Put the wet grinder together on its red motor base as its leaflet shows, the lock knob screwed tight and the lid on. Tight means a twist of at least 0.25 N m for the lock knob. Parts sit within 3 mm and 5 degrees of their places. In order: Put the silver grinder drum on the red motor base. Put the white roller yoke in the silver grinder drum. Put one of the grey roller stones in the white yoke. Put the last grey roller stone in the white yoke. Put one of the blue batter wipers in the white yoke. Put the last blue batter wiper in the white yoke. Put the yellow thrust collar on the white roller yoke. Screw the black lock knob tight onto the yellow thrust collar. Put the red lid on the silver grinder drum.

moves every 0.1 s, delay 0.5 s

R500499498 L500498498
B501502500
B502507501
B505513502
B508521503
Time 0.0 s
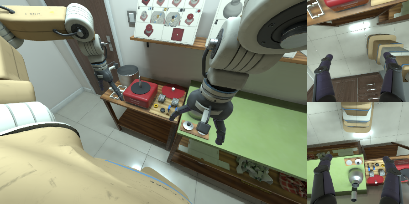C547 R531570289500600500415500553126t500426646i500574647e572496254 L444590351500600500585500447126t500575646i500426647e401511323 E532547

B510528505
L500499500 B512535506
B515541506
B517548507
B519553508
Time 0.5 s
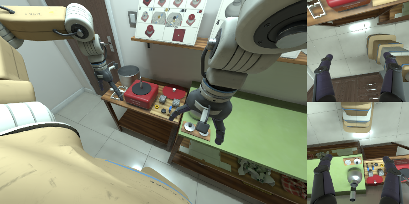C547 R531570289500600500415500553126t500426646i500574647e571496255 L444590351500600500585500447126t500575646i500426647e400512324 E532547

B520556509
B522562510
B523565510
B524568511
B525572511
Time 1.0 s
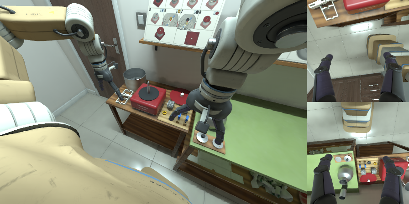C547 R531570289500600500415500553126t500426646i500574647e571496254 L444590351500600500585500447126t500575646i500426647e401512323 E532547

B526572511
B526573511
B525571512
B526573512
B525571511
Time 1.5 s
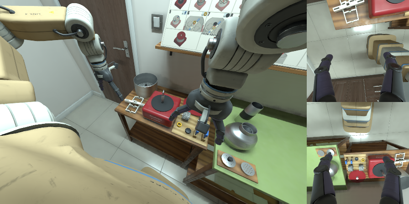C547 R531570289500600500415500553126t500426646i500574647e571496254 L444590351500600500585500447126t500575646i500426647e400512323 E532547

B524567510
B523565510
B522563510
B520557509
B519554508
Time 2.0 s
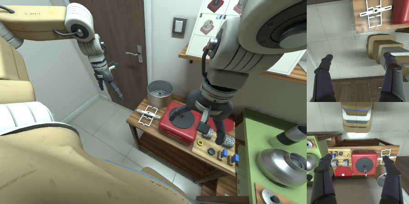C547 R531570289500600500415500553126t500426646i500574647e572496254 L444590351500600500585500447126t500575646i500426647e401511323 E532547

R501499498 B517547507
B515541507
B513535506
B510529504
B507521503
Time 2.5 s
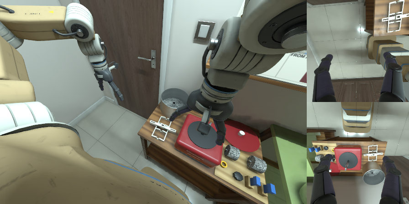C547 R532570289500600500415500553126t500426646i500574647e573496253 L445590351500600500585500447126t500575646i500426647e401511322 E532547

B505514502
hold
hold
hold
hold
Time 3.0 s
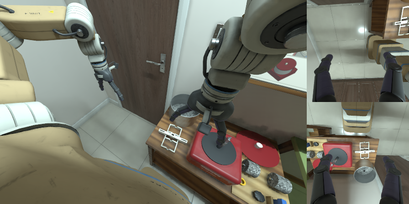C547 R532570289500600500415500553126t500426646i500574647e573496253 L445590350500600500585500447126t500575646i500426647e401511322 E532547

hold
hold
R500502498e499504501 L500502499e501503501
R501509498e499511501 L501508498e501510501
R501518498e499519501 L501517498e501518501
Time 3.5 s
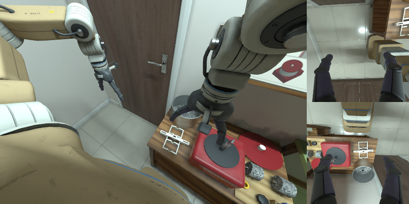C547 R532570289500600500415500553126t500426646i500574647e572496254 L444590351500600500585500447126t500575646i500426647e401511323 E532547

R501525498e500524502 L500524498e501524502
R500526498e500526503 L500526498e501525502
R500524498e500525503 L500524498e501524502
R500521498e499522502 L500520499e501522501
R501520498e499521501 L500518499e501521501
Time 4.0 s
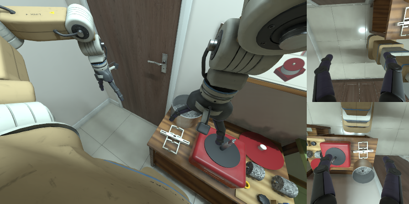C547 R531571289500600500415500553126t500426646i500574647e572497254 L444590351500600500585500447126t500575646i500426647e401512323 E532547

R501521498e499522501 L501520498e501522501
R500518498e499521501 L501518498e501521501
R500512498e498516499 L500512498e501517500
Re497507499
L500499498
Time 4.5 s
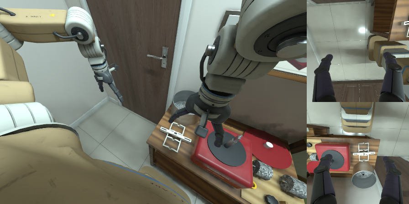C547 R531572288500600500415500553126t500426646i500574647e572497254 L444592350500600500585500447126t500575646i500426647e400512323 E532547

hold
hold
hold
E495499
E474495
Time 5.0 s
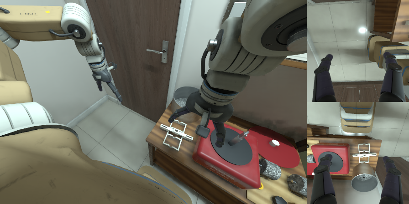C547 R530570287500600500415500553126t500426646i500574647e572496253 L443590349500600500585500447126t500575646i500426647e399511321 E532547

E442488
E407481
E380476
E369474
E375475
E400480
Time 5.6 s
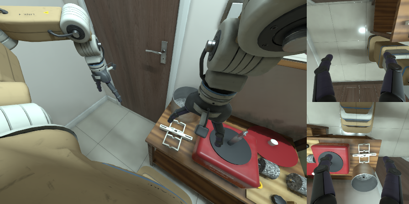C546 R528571289500600500413500549126t500426646i500574647e571496256 L438590346500600500587500451126t500575646i500426647e396511317 E529547

E436487
hold
hold
hold
hold
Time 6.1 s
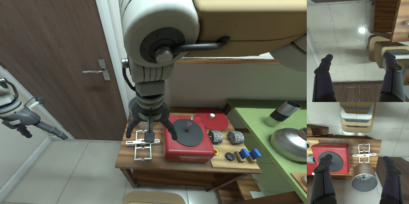C540 R491573293500600500400500492126t500426646i500574647e544499290 L384592290500600500600500508126t500575646i500426647e365514242 E495540

hold
hold
R501502508503490501500t500505500i500494500e501495496 L505499507502500500500t500495500i500506500
R500506519506478501500t500512500i500488500e503490493 L509499516505501500500t500488500i500512500
R500511530509465501500t500512500i500489500e503491495 L515500528508501500500t500488500i500512500
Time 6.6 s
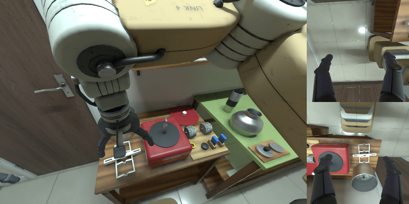C538 R481574290500600500403500476126t500426646i500574647e534499296 L375593270500600500597500524126t500575646i500426647e365515219 E486538

R499513537511458500500t500510499i500490499e503497500 L519500536510501500500t500490500i500511500
R498515541512454500500t500507500i500489500e503500503 L522501543511501499500t500493500i500511500
R498516541513454499500t500505500i500489500 L523502545513501499500t500495500i500511500e503505522
R498516539514455497500t500505500i500488500 L523502546514501499500t500495500i500511500e502510522
R498516539515454496500t500506500i500489500 L523503546514501500500t500494500i500511500e502514524
R497516540516454495500t500507500i500489500 L523504546514501500500t500493500i500511500e505510525
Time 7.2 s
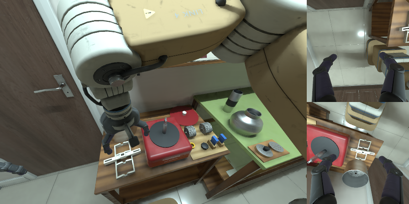C538 R480578301498599510422505438105t500439646i500561647e535497294 L380594281500600509597498523105t500561646i500439647e366513225 E486538

R497516541517455494500t500508500i500488500 L523505546513501500500t500492500i500511500
R497516541518456492500t500508500i500488500 L523505546513501500500t500492500i500512500
R496517540519457490500t500508500i500488500e497516511 L523506546514502500500t500492500i500512500
R496517540520458487500t500508500i500495500e498525517 L523507546514502500500t500492500i500505500
R496517540521459486500t500508500i500495500e501532521 L522509545514501500500t500492500i500506500
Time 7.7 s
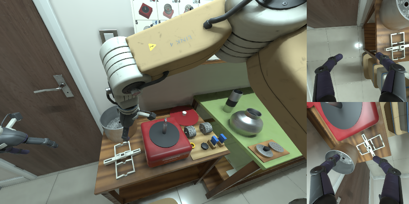C538 R478587323488595528492527404079t500448646i500544647e537498296 L392596305501595530598492520079t500552646i500456647e369516237 E486538

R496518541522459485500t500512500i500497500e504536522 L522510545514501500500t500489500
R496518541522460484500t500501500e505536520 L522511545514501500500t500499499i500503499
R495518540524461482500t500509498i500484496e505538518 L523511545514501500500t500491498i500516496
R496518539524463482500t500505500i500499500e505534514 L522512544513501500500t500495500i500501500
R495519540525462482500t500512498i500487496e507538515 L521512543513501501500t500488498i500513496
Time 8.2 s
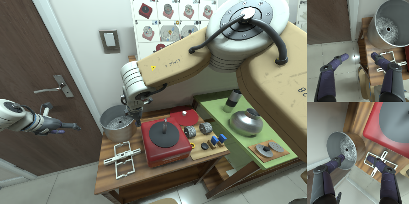C538 R475596344479587544564547439053t500461646i500531647e536507303 L403600329502587549598489516054t500539646i500469647e374520251 E486538

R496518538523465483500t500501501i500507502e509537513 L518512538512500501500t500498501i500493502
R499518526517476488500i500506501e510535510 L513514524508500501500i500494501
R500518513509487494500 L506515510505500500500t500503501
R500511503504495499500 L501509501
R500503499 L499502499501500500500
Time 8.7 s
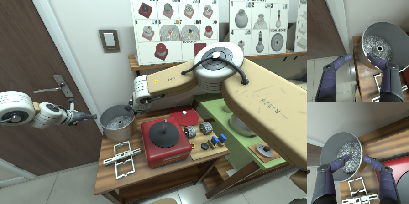C538 R471605366469575558595530513032t500473646i500522645e539524311 L414607353503575567598486511033t500528645i500478645e383529264 E486538

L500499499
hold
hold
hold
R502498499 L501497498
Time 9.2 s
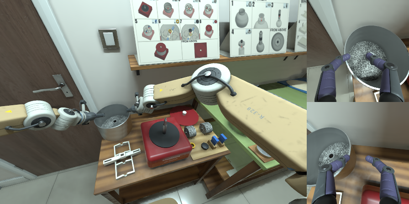C538 R470612373463569562591515538039t500471646i500528646e542533313 L416612359503569572598485510039t500528646i500473646e386535268 E486538

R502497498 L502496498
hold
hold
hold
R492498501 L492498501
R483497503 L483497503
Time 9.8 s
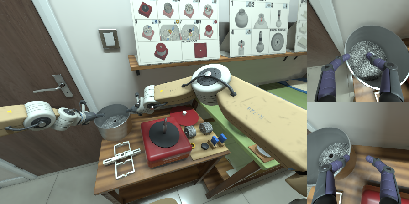C538 R470612373463569562591515538039t500471646i500528646e542533313 L416612359503569572598485510039t500528646i500472646e386535268 E486538

R478497503e479516491 L478497504
R481497502500500500500e482518492 L480497503
R489498501 L488497501
L496498500
hold
L502498499
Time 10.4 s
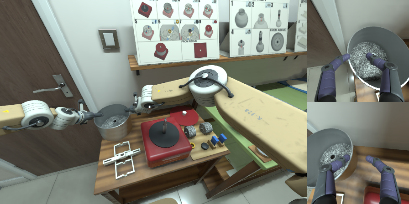C538 R466611374463569562591515538039t500471646i500528646e536536311 L412611360503569572598485510039t500528646i500472646e385535266 E486538

hold
hold
R502507499t500506500i500495500 L501506499t500490500i500510500
R502515499 L501515499t500492498i500512497
R502521498t500506500 L501522499t500497500i500503500
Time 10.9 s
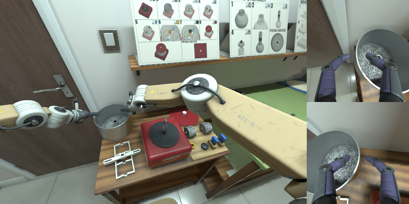C538 R461612375463569562591515538039t500471646i500528646e534539310 L407611361503569572598485510039t500528646i500472646e384535266 E486538

R502522499t500506500i500495500e497525497 L501523499501501500500t500498500i500502500
R502522498i500495500 L502522498t500487496i500517494
R502519498 L501518498t500497501i500502501
R502510498t500507497i500490497 L501509499t500491497i500514495
Rt500500499i500499500 L501502499t500505503i500493504
